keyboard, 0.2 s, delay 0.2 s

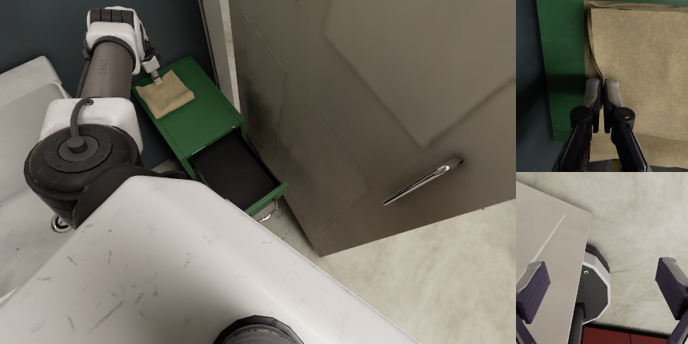R 503 658 201, 0 100 0, 80 0 -60, 96. L -393 778 705, -5 100 7, 63 9 -77, 2. Camera 1421, 0 93 38, 100 0 0

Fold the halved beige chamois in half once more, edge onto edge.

L> d4 r6 w4 i1 q2 j1 x2
